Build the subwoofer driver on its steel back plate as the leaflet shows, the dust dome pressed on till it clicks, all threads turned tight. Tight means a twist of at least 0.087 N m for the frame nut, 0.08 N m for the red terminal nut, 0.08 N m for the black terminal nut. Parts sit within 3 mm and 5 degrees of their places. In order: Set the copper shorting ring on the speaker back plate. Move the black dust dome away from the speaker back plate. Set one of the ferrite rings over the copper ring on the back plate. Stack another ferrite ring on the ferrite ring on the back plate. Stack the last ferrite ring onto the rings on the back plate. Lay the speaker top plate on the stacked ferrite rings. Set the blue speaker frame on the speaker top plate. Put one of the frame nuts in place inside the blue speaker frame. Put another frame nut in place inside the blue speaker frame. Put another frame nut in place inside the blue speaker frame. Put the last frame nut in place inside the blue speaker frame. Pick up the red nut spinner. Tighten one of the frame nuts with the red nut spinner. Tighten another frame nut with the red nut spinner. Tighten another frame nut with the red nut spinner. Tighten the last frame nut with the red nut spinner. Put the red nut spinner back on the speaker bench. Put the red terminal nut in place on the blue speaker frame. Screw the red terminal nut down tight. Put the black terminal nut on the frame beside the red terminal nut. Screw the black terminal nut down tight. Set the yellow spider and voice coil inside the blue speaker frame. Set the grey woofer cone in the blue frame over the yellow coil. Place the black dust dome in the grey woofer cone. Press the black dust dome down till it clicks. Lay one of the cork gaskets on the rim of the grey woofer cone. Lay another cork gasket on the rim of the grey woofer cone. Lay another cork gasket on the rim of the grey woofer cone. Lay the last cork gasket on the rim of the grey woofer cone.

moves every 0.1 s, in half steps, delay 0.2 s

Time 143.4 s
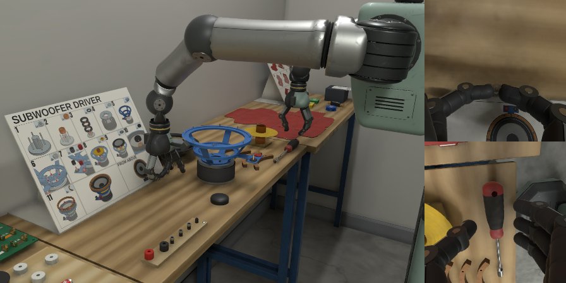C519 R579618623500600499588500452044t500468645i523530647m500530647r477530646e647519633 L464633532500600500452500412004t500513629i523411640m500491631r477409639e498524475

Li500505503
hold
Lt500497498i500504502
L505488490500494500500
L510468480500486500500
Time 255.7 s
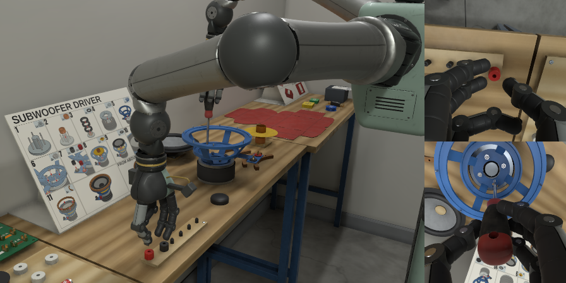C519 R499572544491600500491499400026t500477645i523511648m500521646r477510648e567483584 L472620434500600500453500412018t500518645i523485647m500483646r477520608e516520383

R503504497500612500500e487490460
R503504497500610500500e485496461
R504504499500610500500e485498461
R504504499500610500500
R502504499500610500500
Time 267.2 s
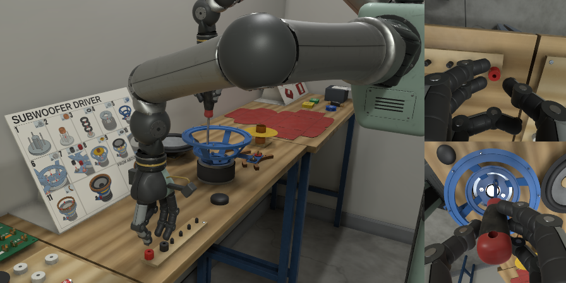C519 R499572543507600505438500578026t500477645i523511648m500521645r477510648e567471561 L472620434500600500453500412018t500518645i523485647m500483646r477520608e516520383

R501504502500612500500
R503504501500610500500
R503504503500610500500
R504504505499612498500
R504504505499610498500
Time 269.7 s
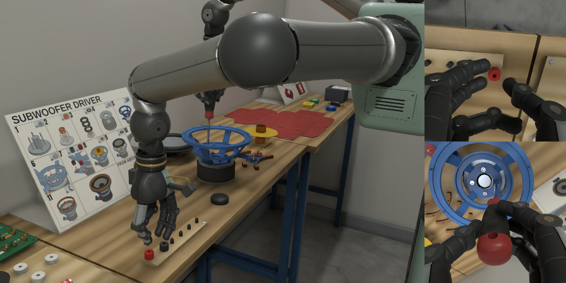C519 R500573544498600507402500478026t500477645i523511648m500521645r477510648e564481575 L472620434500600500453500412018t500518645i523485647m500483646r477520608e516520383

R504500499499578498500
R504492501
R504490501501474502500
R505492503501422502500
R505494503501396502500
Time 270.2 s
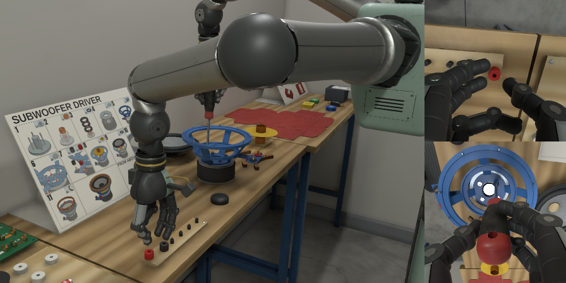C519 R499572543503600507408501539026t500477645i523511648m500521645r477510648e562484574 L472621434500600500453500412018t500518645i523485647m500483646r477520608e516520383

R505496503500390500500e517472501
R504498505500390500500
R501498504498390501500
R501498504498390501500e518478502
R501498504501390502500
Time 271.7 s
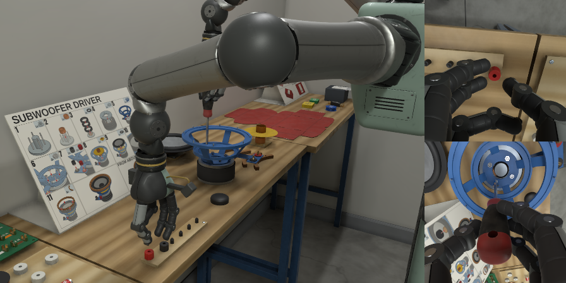C519 R498571544497600492590499457026t500477645i523511648m500521645r477510648e573467569 L472620434500600500453500412018t500518645i523485647m500483646r477520608e516520383

R504498499499388503500e485512486
R506498498500388500500e482514485
R505498496500390500500e480518484
R503498497501390502500e480518486
R506498498501388502500e482520489
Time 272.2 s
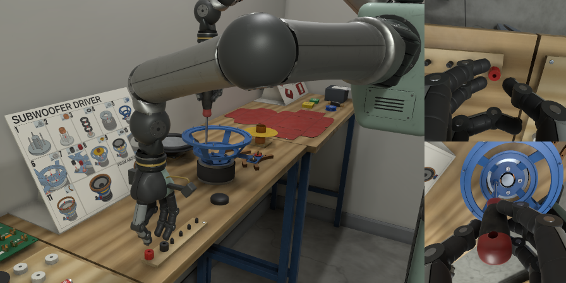C519 R498571543505600493583500556026t500477645i523511648m500521645r477510648e569470566 L472620434500600500453500412018t500518645i523485647m500483646r477520608e516520383

R506498498500390500500e480520492
R508500499500390500500e484516489
R506498500500388500500e494500477
R506498500500388500500
R506496500501394502500
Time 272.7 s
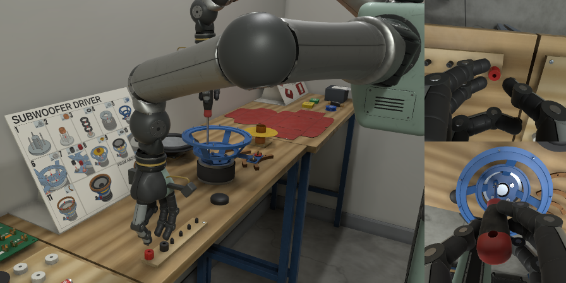C519 R499572543508600500492500600026t500477645i523511648m500521645r477510648e567472564 L472620434500600500453500412018t500518645i523485647m500483646r477520608e516520383

R506496500501424502500
R505496503500466500500
R503498503
hold
hold
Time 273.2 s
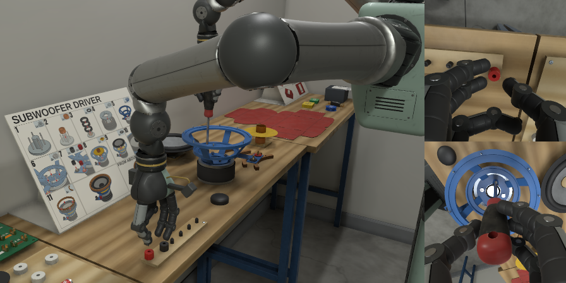C519 R499571543506600506432500574026t500477645i523511648m500521645r477510648e569468558 L472620434500600500453500412018t500518645i523485647m500483646r477520608e516520383

hold
hold
hold
R503502503
R503506503498508501500
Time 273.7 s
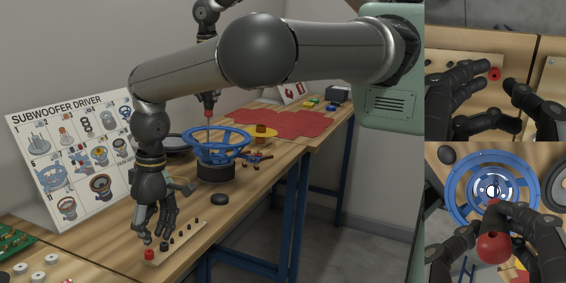C519 R499571543506600505433500574026t500477645i523511648m500521645r477510648e569468558 L472620434500600500453500412018t500518645i523485647m500483646r477520608e516520383

R503508501498548501500
R500508500500592500500
R501506502500612500500
R501504504499616498500
R501504504499616498500
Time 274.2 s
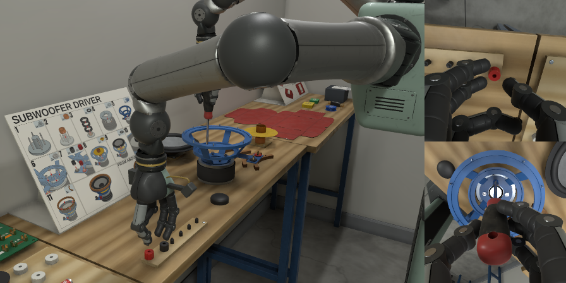C519 R499573543507600502473500596026t500477645i523511648m500521645r477510648e566473565 L472620434500600500453500412018t500518645i523485647m500483646r477520608e516520383

R503506503499616498500
R503506503499618498500
R504506505501616497500
R506506504501616497500
R505506503502616499500
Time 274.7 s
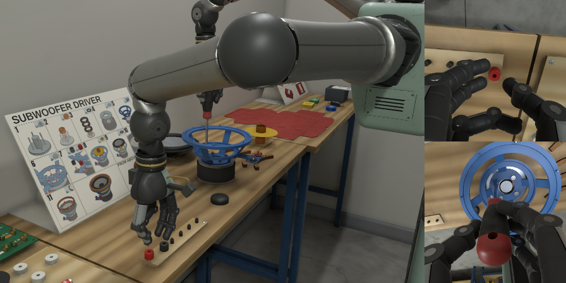C519 R498573543505600493574501568026t500477645i523511648m500521645r477510648e564482577 L472620434500600500453500412018t500518645i523485647m500483646r477520608e516520383

R506506504502614499500
R506506504499616498500
R508506504499614498500
R506506504502612499500e501510508
R507506502502610499500e501496497
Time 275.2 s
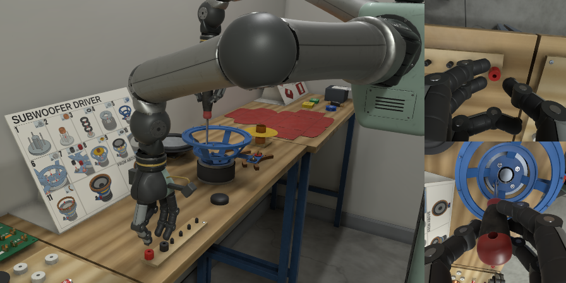C519 R498573544497600492594500465026t500477645i523511648m500521645r477510648e565490587 L472620434500600500453500412018t500518645i523485647m500483646r477520608e516520383

R506506500499612498500e500492494
R506506500499610498500e499486485
R506506500500608500500e499480479
R506506500500576500500e498486482
R504504501500534500500
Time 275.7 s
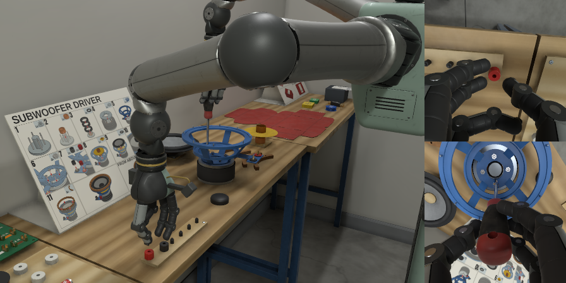C519 R499573544492600498517499401026t500477645i523511648m500521645r477510648e566486586 L472620434500600500453500412018t500518645i523485647m500483646r477520608e516520383

Re497496491
hold
hold
R506504500500538500500e495496485
R508502497500576500500e492494477
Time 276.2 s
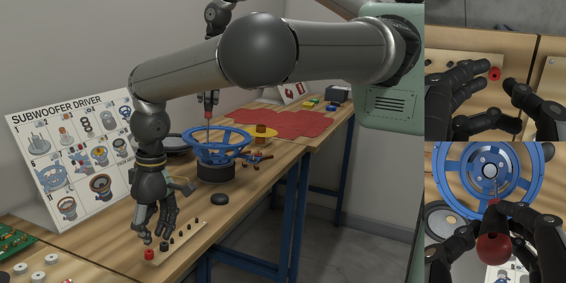C519 R499573544492600500491499400026t500477645i523511648m500521645r477510648e567484584 L472620434500600500453500412018t500518645i523485647m500483646r477520608e516520383

R508502497502590499500e491492473
R506496498500592500500e490490470
R504496499500592500500e490494472
R504496499500584500500e492492471
R504496501500554500500
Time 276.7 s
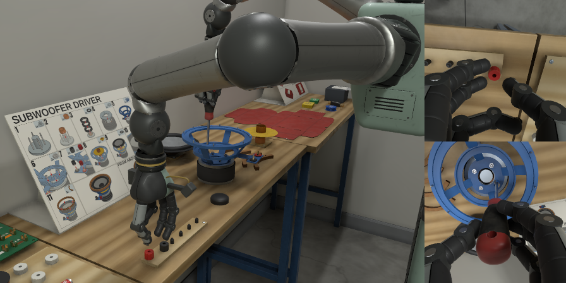C519 R499573544495600505428500430026t500477645i523511648m500521645r477510648e565482579 L472620434500600500453500412018t500518645i523485647m500483646r477520608e516520383

hold
R504496501500504500500
hold
hold
R503500501500530500500
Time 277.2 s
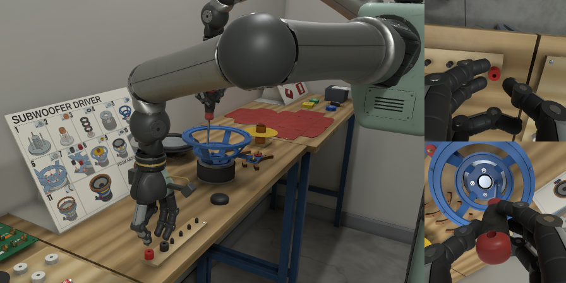C519 R500573544497600507410500457026t500477645i523511648m500521645r477510648e565481577 L472620434500600500453500412018t500518645i523485647m500483646r477520608e516520383

R504500499500558500500e490504484
R504500499500568500500e492498477
R504500499500564500500
R504500501500540500500
hold
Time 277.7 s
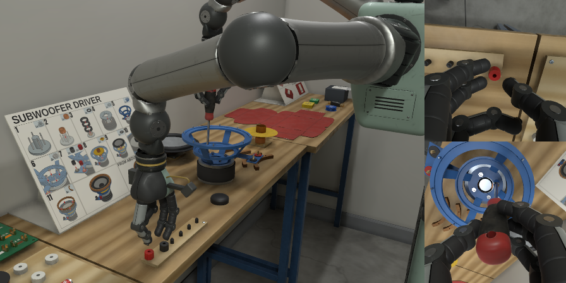C519 R500574543500600507400500496026t500477645i523511648m500521645r477510648e564482574 L472620434500600500453500412018t500518645i523485647m500483646r477520608e516520383

hold
hold
hold
R502500499500540500500e492506488
R502500499500572500500e490506482
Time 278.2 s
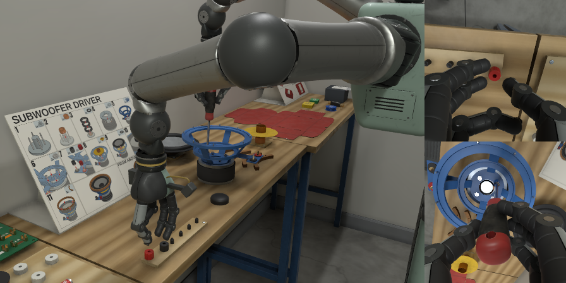C519 R500574543501600507400500507026t500477645i523511648m500521645r477510648e563482574 L472620434500600500453500412018t500518645i523485647m500483646r477520608e516520383

R503500501500554500500
R504500501500522500500
hold
hold
R503488501500490500500
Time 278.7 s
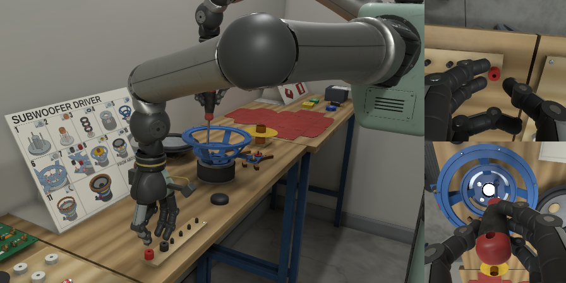C519 R500574543503600507409500541026t500477645i523511648m500521645r477510648e562483573 L472620434500600500453500412018t500518645i523485647m500483646r477520608e516520383

R503478501500472500500
R503480501501438502500e513474489
R506484500501408502500e518466492
R507494502500392500500e518472496
R501498504498392501500
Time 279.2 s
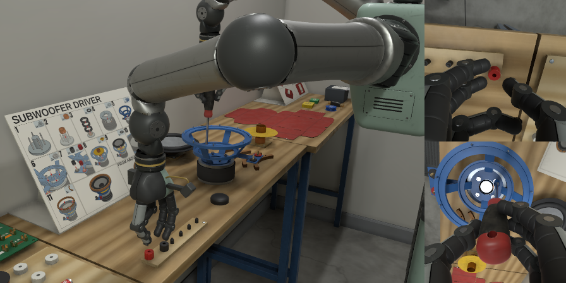C519 R500571543500600508400500497027t500477645i523511648m500521646r477510648e565477572 L472620434500600500453500412018t500518645i523485647m500483646r477520608e516520383

R499500504498392501500e516478499
R499498504500390500500
R501496502501390502500
R500496500501390502500e515482493
R501498502500390500500
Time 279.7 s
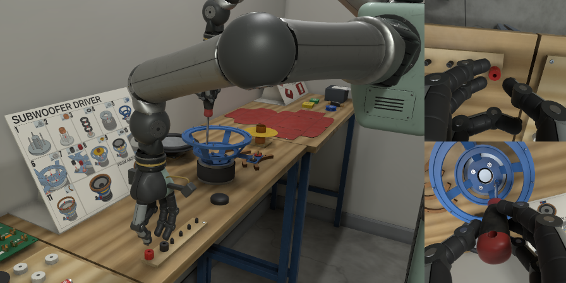C519 R499571544493600504453500412027t500477645i523511648m500521646r477510648e571471572 L472621434500600500453500412018t500518645i523485647m500483646r477520608e516520383

R500496500500388500500e508484487
R498498501498390501500
R498498501498390501500
R500498500501390502500
R500496500501388502500e494504489
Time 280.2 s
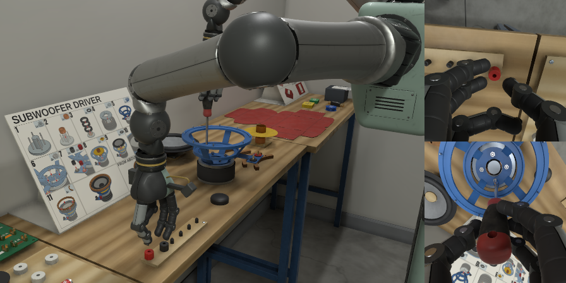C519 R498571544494600495553499415027t500477645i523511648m500521646r477510648e573467570 L472620434500600500453500412018t500518645i523485647m500483646r477520608e516520383

R502496499501390502500e489512498
R502498499500388500500e485514494
R502498499500390500500e484514489
R501498497501392502500e482516489
R503498497501390502500e483514487
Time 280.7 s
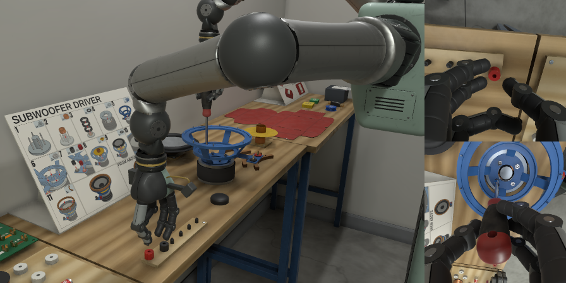C519 R497571543501600492600500505027t500477645i523511648m500521646r477510648e572468567 L472620434500600500453500412018t500518645i523485647m500483646r477520608e516520383

R505498496500388500500e483514480
R504498499500390500500e483514482
R506498498500388500500e481518487
R506498498501390502500e482520491
R506500500500390500500e483520493
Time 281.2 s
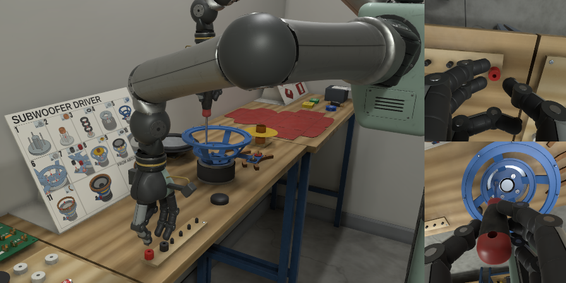C519 R498571542507600496545500589027t500477645i523511648m500521646r477510648e568471564 L472620434500600500453500412018t500518645i523485647m500483646r477520608e516520383

R506498500500388500500e486514490
R506498500500388500500
R506498500501390502500
R506496500501398502500
R504496501500436500500
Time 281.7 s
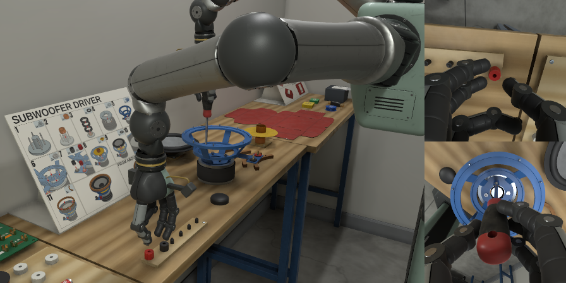C519 R498571542507600504446500584027t500477645i523511648m500521646r477510648e567471560 L472620434500600500453500412018t500518645i523485647m500483646r477520608e516520383

R503496503500478500500
R503498503
R503498501498500501500
hold
hold
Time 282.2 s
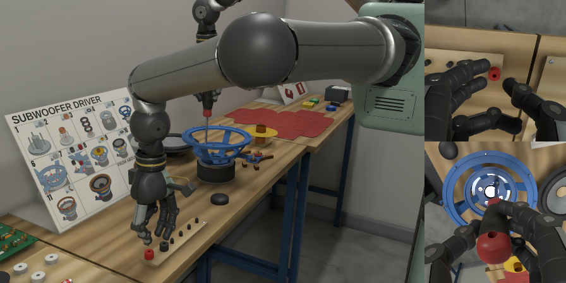C519 R498571542505600506424500565027t500477645i523511648m500521646r477510648e569468558 L472620434500600500453500412018t500518645i523485647m500483646r477520608e516520383

R504498501
hold
R505500503
R508500504501500497500
R508500504
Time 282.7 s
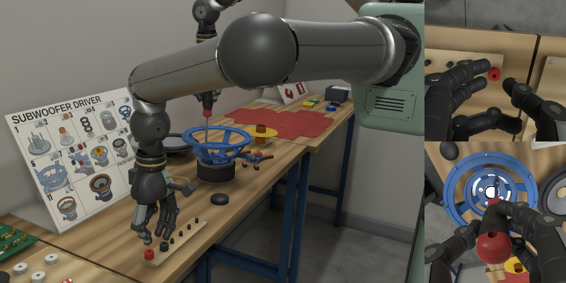C519 R499571542505600505424500565027t500477645i523511648m500521646r477510648e569468558 L472620434500600500453500412018t500518645i523485647m500483646r477520608e516520383

R505500503
R505500503
hold
hold
hold
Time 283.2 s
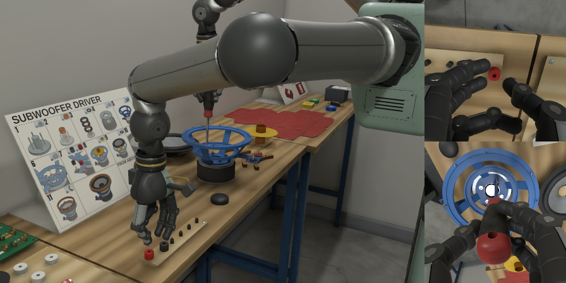C519 R499572543506600506424501565027t500477645i523511648m500521646r477510648e569469558 L472620434500600500453500412018t500518645i523485647m500483646r477520608e516520383

R504500499499500498500
R504504499499506498500
R503508501500542500500
R501508502500580500500
R501504504500598500500
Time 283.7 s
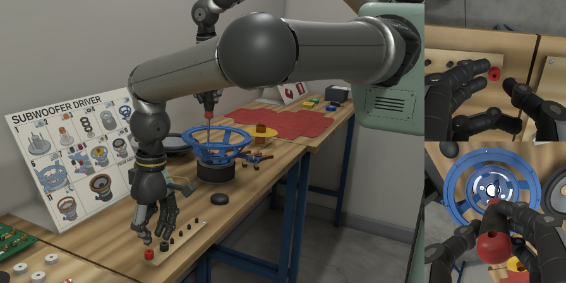C519 R499573543508600505433502574026t500477645i523511648m500521646r477510648e567470559 L472620434500600500453500412018t500518645i523485647m500483646r477520608e516520383

R504504505499602498500
R504504505499602498500
R503500503500592500500
R504500501500560500500
R504500501500522500500
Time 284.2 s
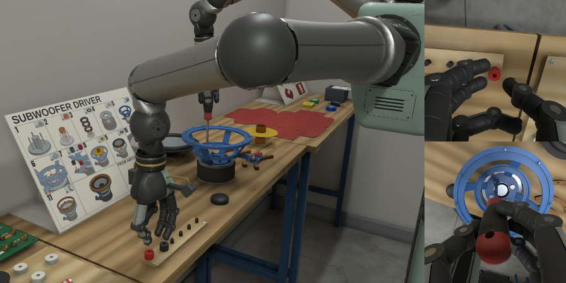C519 R499573543509600496518502598027t500477645i523511648m500522646r477510648e565477570 L472620434500600500453500412018t500518645i523485647m500483646r477520608e516520383

hold
Ri500493497r500495498
hold
hold
R503500503500542500500t500510497i500493497m500484495r500497498
